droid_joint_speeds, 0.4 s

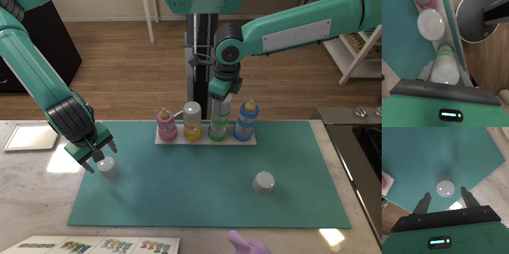R joints 77 50 -101 92 -100 69 -8, 596 -319 89, -1 0 -100, 79 -62 -1, 78. L joints 91 25 -110 117 -98 73 -27, 451 52 176, 0 1 -100, -87 49 0, 58. Torso joints 856. Base. Camera 905 -28 668, -60 -3 -80, -2 100 -2

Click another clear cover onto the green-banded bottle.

[0.00, 0.00, 0.00, -0.01, 0.00, 0.00, 0.00, 0.29, 0.00, 0.00, 0.00, 0.00, 0.00, 0.01, 0.00, 0.56, 0.001, 0.000, 0.000, 0.000]
